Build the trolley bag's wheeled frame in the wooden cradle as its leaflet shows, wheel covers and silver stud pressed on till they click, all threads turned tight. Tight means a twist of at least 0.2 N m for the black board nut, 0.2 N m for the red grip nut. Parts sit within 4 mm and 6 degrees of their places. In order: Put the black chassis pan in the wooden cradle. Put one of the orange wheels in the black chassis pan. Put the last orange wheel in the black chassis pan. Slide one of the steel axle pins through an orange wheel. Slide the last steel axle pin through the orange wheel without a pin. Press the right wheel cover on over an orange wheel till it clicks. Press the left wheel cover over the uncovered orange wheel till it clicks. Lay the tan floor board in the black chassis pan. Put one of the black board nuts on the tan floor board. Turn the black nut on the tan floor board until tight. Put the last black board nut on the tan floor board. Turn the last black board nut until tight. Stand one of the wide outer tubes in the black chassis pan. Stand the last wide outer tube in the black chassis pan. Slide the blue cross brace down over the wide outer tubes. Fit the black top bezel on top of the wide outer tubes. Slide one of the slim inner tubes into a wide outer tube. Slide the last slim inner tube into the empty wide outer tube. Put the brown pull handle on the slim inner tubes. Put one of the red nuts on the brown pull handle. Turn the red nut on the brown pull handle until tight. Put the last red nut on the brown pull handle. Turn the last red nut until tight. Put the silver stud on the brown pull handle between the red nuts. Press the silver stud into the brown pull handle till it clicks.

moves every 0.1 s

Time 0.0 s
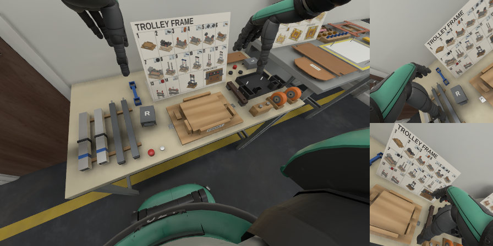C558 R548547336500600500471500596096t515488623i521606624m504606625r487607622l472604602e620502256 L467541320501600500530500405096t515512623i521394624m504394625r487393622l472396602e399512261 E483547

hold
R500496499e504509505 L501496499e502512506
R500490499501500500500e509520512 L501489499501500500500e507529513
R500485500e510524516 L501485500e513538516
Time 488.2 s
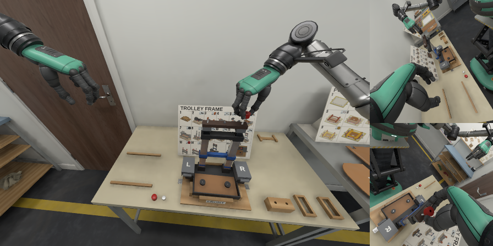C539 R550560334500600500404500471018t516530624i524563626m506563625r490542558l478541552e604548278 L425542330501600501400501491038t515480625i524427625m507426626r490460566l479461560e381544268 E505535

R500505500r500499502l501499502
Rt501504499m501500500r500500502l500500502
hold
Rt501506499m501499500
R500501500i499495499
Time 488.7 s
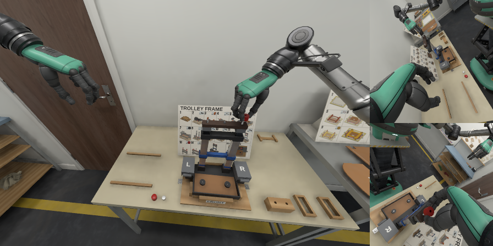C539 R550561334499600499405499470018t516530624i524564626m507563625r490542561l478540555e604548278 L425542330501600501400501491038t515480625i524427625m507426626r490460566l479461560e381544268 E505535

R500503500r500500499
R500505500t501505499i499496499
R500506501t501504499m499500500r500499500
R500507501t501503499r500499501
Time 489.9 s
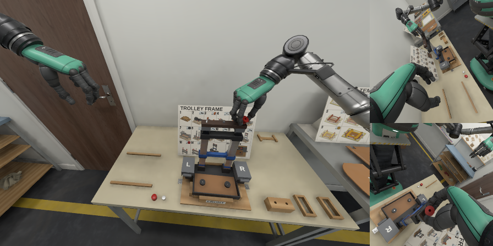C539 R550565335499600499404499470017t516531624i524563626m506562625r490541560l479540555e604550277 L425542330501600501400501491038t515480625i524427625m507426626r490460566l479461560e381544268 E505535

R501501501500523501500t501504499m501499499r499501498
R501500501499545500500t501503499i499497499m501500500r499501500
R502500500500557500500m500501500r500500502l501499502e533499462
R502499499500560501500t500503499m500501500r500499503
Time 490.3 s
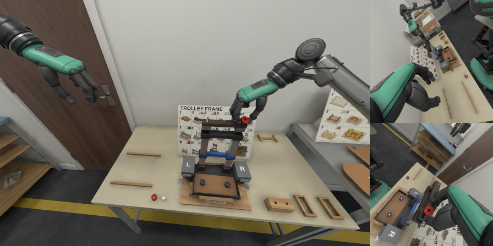C539 R550566335500600499402500520018t516530624i524563626m506562625r490542559l478541554e612551268 L424542330501600501400501491038t515480625i524427625m507426626r490460566l479461560e381544268 E505535

R501499499500560501500r500499503l501499502
R500499499500560501500t501505499i500496499m500499500
R500500499501559500500t501508498m500498499r500501499
R501500499501560500500t501506498l500500499
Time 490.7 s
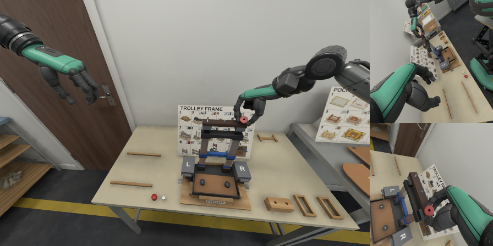C539 R551566335499600498449501586018t515530624i524563626m506563625r490541561l479540556e619548259 L424542330501600501400501491038t515480625i524427625m507426626r490460566l479461560e381544268 E505535

R500499499500560500500t500502500i499499500m500499500r500500499
R500499500500553500500t500499500i499501500m500501500r500499501l500500501
R499500500500514500500t500498500i499501500m500502500l500500501e496497507
R498500499500471499500t500497500i500502500m500503500
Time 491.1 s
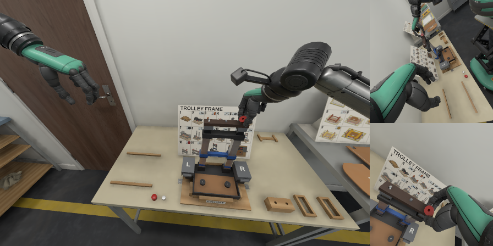C539 R551566334499600499507501600020t515529624i523565626m506563625r490540561l478540556e616547264 L425542330501600501400501491038t515480625i524427625m507426626r490460566l479461560e382544268 E505535

R500500498500446499500t500497500i500503500m500504500
R501500498500440500500t500495500i500505500m500505500r500500501
R502499500500440501500t500497500r500500502l500500501
R500499502500439501500t500498500l500500502
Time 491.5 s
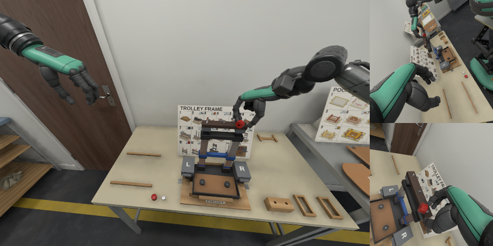C539 R551566334500600498436501577030t515524624i523569626m506569625r490540562l478540556e619549259 L424542330501600501400501491038t515480625i524427625m507426626r490460566l479461560e381544268 E505535

R499499502500439501500r500500502
R499499501500439501500t500503500i500496499m500498500r500500503l501499503
R500499501500440501500t500505500i500494499m500496500l501499502
R500499500500448501500t500505500
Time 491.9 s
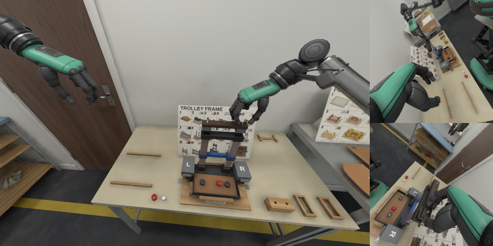C539 R551566334499600499400499503025t515527624i523566625m506567625r490540566l479539559e610551270 L424542330501600501400501491038t515480625i524427625m507426626r490460566l479461560e381544268 E505535

R499499500500486500500t500504500i500497500m500496500e493498508
R499499499499528500500t500507498i500498499m500497499r500500499l500500499
R501500498499554500500t500501500i500500501m500499500r499500500l500501500
R502500497500560501500t500505499i500498500m500498500r500500499l500500499
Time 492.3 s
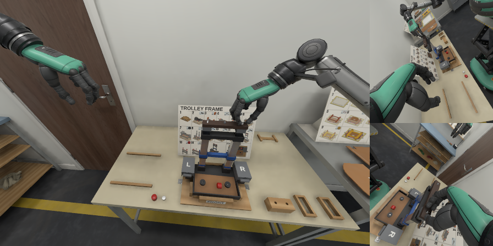C539 R551566334500600499402500519016t515533623i523563625m506564624r490540566l479539559e613551267 L424542330501600501400501491038t515480625i524427625m507426626r490460566l479461560e381544268 E505535

R501499498500561500500t501512496i499494498m500494498r500500497l500500498e524490467
R499499499500561501500t500501500i500499500m500499500r500500501l500499500
R497499501501560501500t499494502i501502501m500502501l500500501
R498500500501560500500t499488503i501507502m500507502r500500502
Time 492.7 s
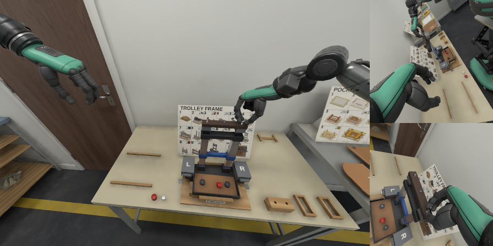C539 R551566334499600498449501586012t515535623i523562625m506562624r490540566l478539559e620547258 L424542330501600501400501491038t515480625i524427625m507426626r490460566l479461560e381544268 E505535

R499499500500560500500t500489501i500508500m500508501
R500499500500556500500t500492500
R499498501501537500500
R499499500501516499500
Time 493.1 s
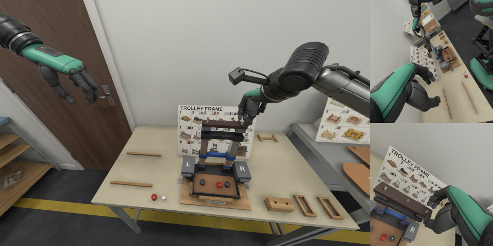C539 R551565334498600499518501598030t515524624i523569625m506569625r490540566l478539559e615547266 L425542330501600501400501491038t515480625i524427625m507426626r490460566l479461560e381544268 E505535

hold
hold
hold
hold
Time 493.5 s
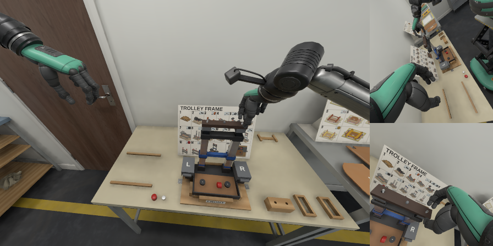C539 R550565334499600499520501598031t515524624i523569625m506570625r490540566l478539559e614547267 L425542330501600501400501491038t515480625i524427625m507426626r490460566l479461560e381544268 E505535

R500499500
R500494500
R500488500
R500483500
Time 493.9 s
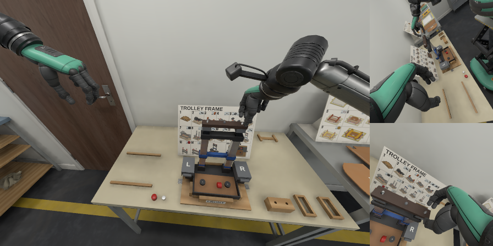C539 R550562334499600499520501598031t515524624i523569625m506570625r490540566l478539559e614546267 L424542330501600501400501491038t515480625i524427625m507426626r490460566l479461560e381544268 E505535

R500480500
R500479500e497489505
R500480500
R500488500
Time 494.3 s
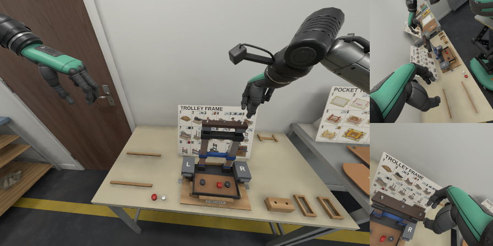C539 R550554334499600499520501598031t515524624i523569625m506570625r490540566l478539559e613542269 L424542330501600501400501491038t515480625i524427625m507426626r490460566l479461560e381544268 E505535

hold
hold
hold
B496503500
B488510500
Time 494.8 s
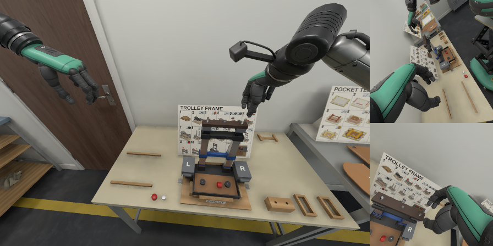C539 R550555334499600499520501598031t515524624i523569625m506570625r490540566l478539559e612542269 L424542330500600501400500491038t515480625i524427625m507426626r490460566l479461560e381544268 E505535

B478517500
B470524500
B465528500
B462531500
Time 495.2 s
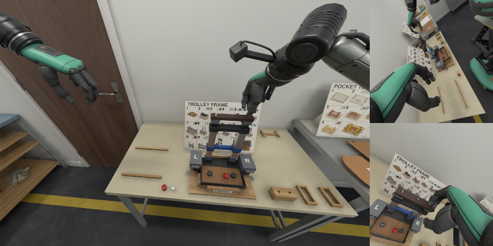C539 R550554334499600499520501598031t515524624i523569625m506570625r490540566l478539559e614542271 L425542330501600501400501491038t515480625i524427625m507426626r490460566l479461560e383544270 E505535

B462530500
B464529500
B469525500
B476519500
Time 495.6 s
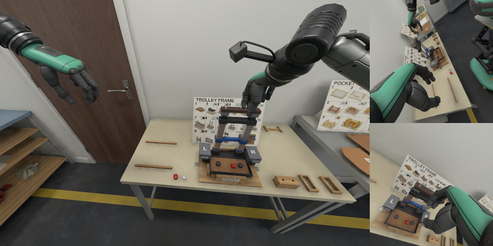C539 R550554334499600499520501598031t515524624i523569625m506570625r490540566l478539559e614542271 L425542330501600501400501491038t515480625i524427625m507426626r490460566l479461560e383544270 E505535

B485512500
hold
hold
hold
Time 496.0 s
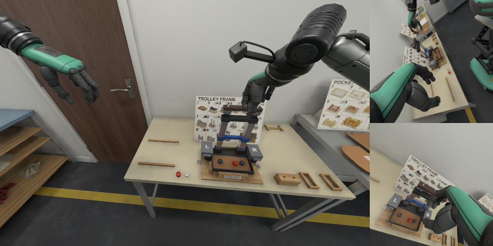C539 R550554334499600499520501598031t515524624i523569625m506570625r490540566l478539559e612542269 L424542330501600501400501491038t515480625i524427625m507426626r490460566l479461560e381544268 E505535

hold
hold
hold
Rt500498501i500503501m500499499
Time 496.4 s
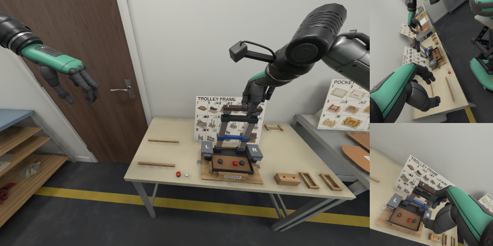C539 R550554334499600499520501598031t515524624i523570625m506570625r490540566l478539559e613542270 L425542330501600501400501491038t515480625i524427625m507426626r490460566l479461560e382544268 E505535

Rt500489502i498513503m499487491
Rt500477501i496526501m499479475
Rt500470498i494528498m500477458
Rt500475497i494521496m502488462
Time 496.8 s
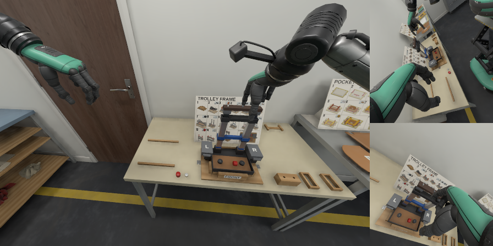C539 R550554334499600499520501598060t514497625i518599626m506544589r490540566l478539559e612542269 L424542330501600501400501491038t515480625i524427625m507426626r490460566l479461560e381544268 E505535

Rm501497478
Rm500500492
Rt501499500
hold
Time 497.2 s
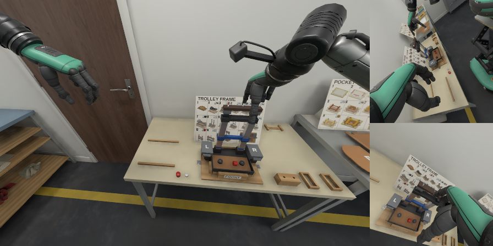C539 R550554334499600499520501598072t515487623i516605624m506543575r490540566l478539559e613542269 L424542330501600501400501491038t515480625i524427625m507426626r490460566l479461560e381544268 E505535

hold
hold
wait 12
R499516500499499495500t499506501i499490501
R499533500499498489500t499511501i499485501
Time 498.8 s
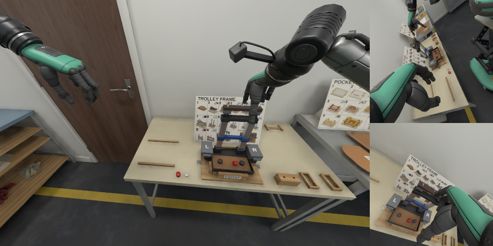C539 R550556334501600499520501598069t515489623i515602625m506543575r490540566l478539559e612542269 L424542330501600501400501491038t515480625i524427625m507426626r490460566l479461560e381544268 E505535

R498549500498497484500t500514501i500485501
R497555501498496482500t500511501i500487501
R497560501497495481500i500487500
R497560501498495480500t500504499i500489500e488515510
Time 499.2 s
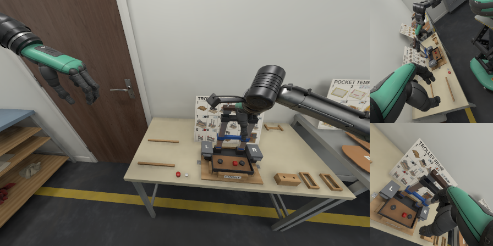C539 R551577334525597496515500599044t515504625i515582626m506543575r490540566l478539559e609548272 L424542330501600501400501491038t515480625i524427625m507426626r490460566l479461560e381544268 E505535

R498561501498496480500t500508499i500490499e486516511
R497561502498496481500t500509500i500495500e482517513
R498561504498497482500t500510500i500495500e479519513
R498560507498497482500t500511500e476519514
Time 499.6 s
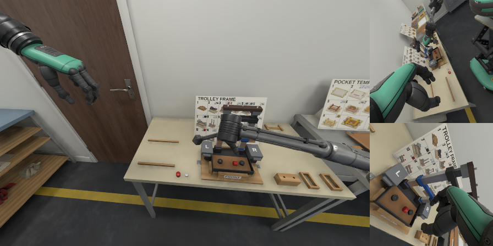C539 R551602335550586495509500600030t515513625i515573625m506543575r490540566l478539559e602555277 L425542330501600501400501491038t515480625i524427625m507426626r490460566l479461560e381544268 E505535

R498559510498497483500t500510500e474520514
R498557512499497484500t500503499i500494499m500500499e472521513
R498547512499497487500t501513497i502483496m500500497r500500497l501500498
R498534510499498491500t500501500i500499500m500501500r500500499l501500500
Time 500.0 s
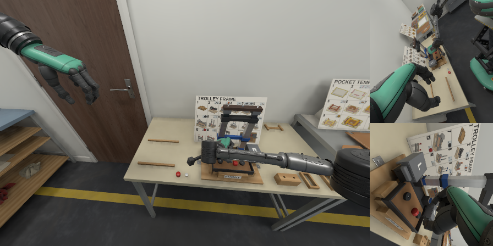C539 R551623339569573496505501600015t515523624i516564624m506543573r490540565l478539559e591563282 L424542330501600501400501491038t515480625i524427625m507426626r490460566l479461560e381544268 E505535

R499518505500499496500t501510499i501495499m500500499r500500499l501500499
Rt500496501i499509502m500500502r500500502l500500501
R501500500l500500501
Rt499495501i499507501r500500501
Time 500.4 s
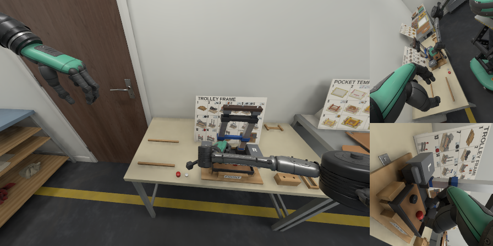C539 R550628341571570496504501600015t515525624i516568625m507543574r490540566l479539559e589565283 L425542330501600501400501491038t515480625i524427625m507426626r490460566l479461560e381544268 E505535

hold
hold
hold
R499500501
hold
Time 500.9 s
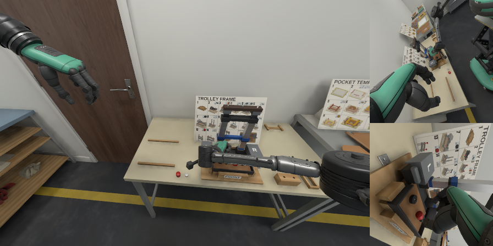C539 R550628341571570496505501600019t515523625i515570625m507543575r490540566l479539559e589565283 L424542330501600501400501491038t515480625i524427625m507426626r490460566l479461560e381544268 E505535

hold
hold
R508507500500501500500
R516514501
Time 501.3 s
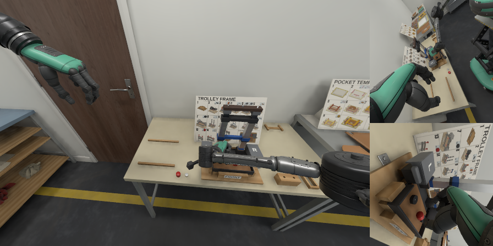C539 R552630341571570496505501600019t515523625i515570625m507543575r490540566l479539559e589565283 L425542330501600501400501491038t515480625i524427625m507426626r490460566l479461560e382544268 E505535

R520518501500502500500
R518516501500502500500
R516514500
R512511500
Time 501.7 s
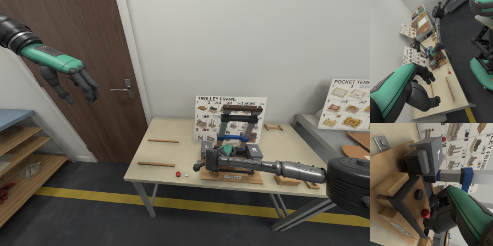C539 R559636341571570494507501600019t515523625i515570625m507543575r490540566l479539559e591567280 L424542330501600501400501491038t515480625i524427625m507426626r490460566l479461560e381544268 E505535

R510509500
R509508499
R506506499
hold
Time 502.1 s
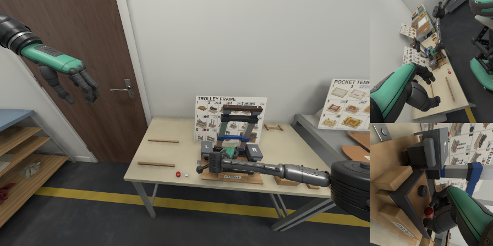C539 R562639341571570494507501600019t515523625i515570625m507543575r490540566l479539559e593568279 L424542330501600501400501491038t515480625i524427625m507426626r490460566l479461560e381544268 E505535

R500500500
hold
Rt500505500i500496500
hold
Ri500496500
Rt500504499i500497499m500500499
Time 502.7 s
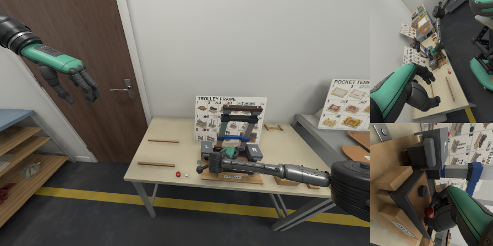C539 R562639341571570494507501600012t515528625i515567625m507543575r490540566l479539559e593568279 L424542330501600501400501491038t515480625i524427625m507426626r490460566l479461560e381544268 E505535

Rt501509498i501492498m500500497r500500498l500500498
Rt500501500i500499500m499500500r500500499l501500500
Rt500506499i500494499m500500499r500500499l500500499
Rt501512497i502488497m500500497r500500497l500500498
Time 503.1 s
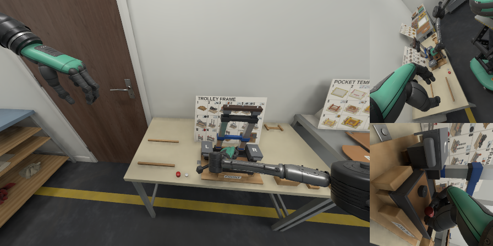C539 R562639341571570494507501600010t515530624i515565625m506543573r490540565l479539559e593568279 L424542330501600501400501491038t515480625i524427625m507426626r490460566l479461560e381544268 E505535

Rl501500497
Rt501510497i501490497m500500497r500500497
Rt500507498i500493498m500500497r500500497l501501498
R500499500t500505499i500495499m500500497l500500498
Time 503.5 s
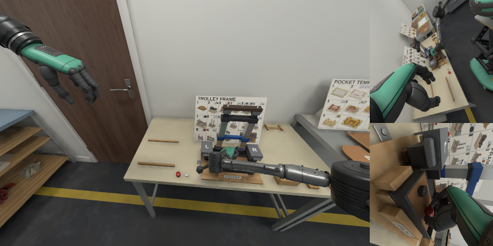C539 R562639341571570494507501600008t515530624i515564625m506544569r490540561l479539555e593568279 L424542330501600501400501491038t515480625i524427625m507426626r490460566l479461560e381544268 E505535

Rt501510497i501490497m500500497r500501497l500500498
Rt501516495i502485495m500500497l500501498
R500499500i503484495m500500497r500501498
Rm500501498r500501498l500501498
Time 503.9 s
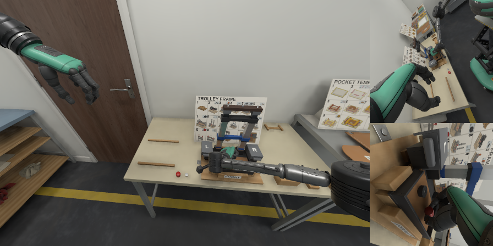C539 R562639341571570494507501600008t515531624i515564625m507544565r490541558l479540553e593568279 L424542330501600501400501491038t515480625i524427625m507426626r490460566l479461560e381544268 E505535

R500497500t502516495m500501498e500496502
R500493500l500501499
R500488500r499501499l500501499
R500485499
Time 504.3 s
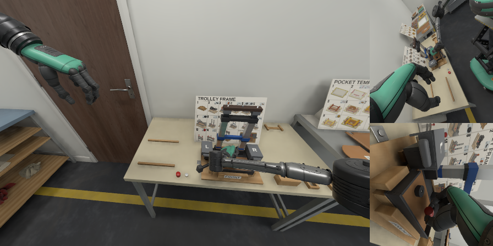C539 R562636341571570494507501600008t515531624i516564625m507545563r490542557l478541551e594567279 L425542330501600501400501491038t515480625i524427625m507426626r490460566l479461560e381544268 E505535

R500483500
R500482500
R500486500
hold
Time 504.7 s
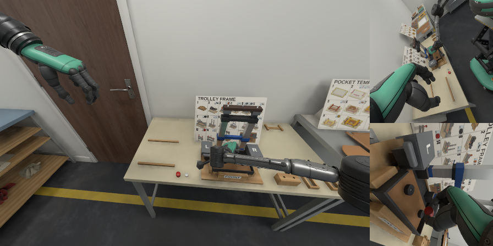C539 R562630341571570494507501600008t515531624i516564625m507545563r490542556l478542551e596564279 L424542330501600501400501491038t515480625i524427625m507426626r490460566l479461560e381544268 E505535

R500498500
hold
hold
R494491500501501505500
R488481501503502511500
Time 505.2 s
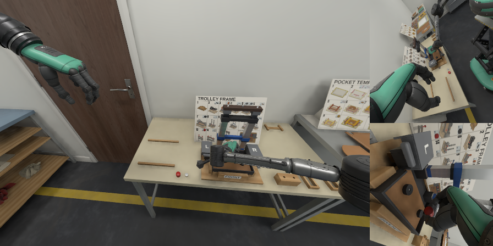C539 R561629341570571494508501600008t515531624i516564625m507545563r490542556l478542551e596564279 L424542330501600501400501491038t515480625i524427625m507426626r490460566l479461560e381544268 E505535

R482471503505503516500e508490498
R480468503505504518500e508489498
R478466503505504519500e508491498
R479468502505504520500e508493497
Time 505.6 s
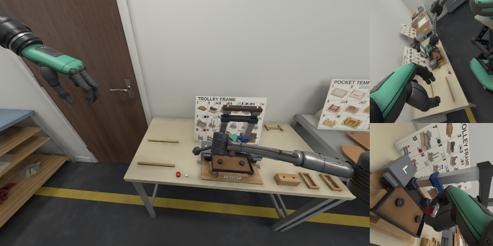C539 R553617343551586497513496599008t515531624i516564625m507545563r490542556l478542551e599560278 L425542330501600501400501491038t515480625i524427625m507426626r490460566l479461560e381544268 E505535

R478469503505504520500
R477471504505504520500
R474480506505504519500
R471489508505504520500
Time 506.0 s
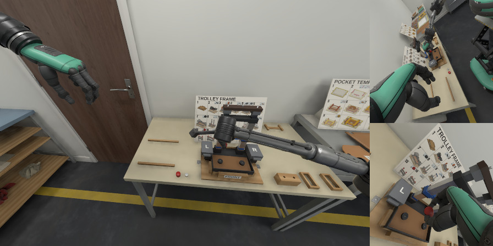C539 R542606345525597501520493598008t515531624i516564625m507545563r490542556l478542551e601559277 L424542330501600501400501491038t515480625i524427625m507426626r490460566l479461560e381544268 E505535

R468500511505504520500
R465509514506504520500
R462519517506504519500e484517504
R460525519506504520500e481519504
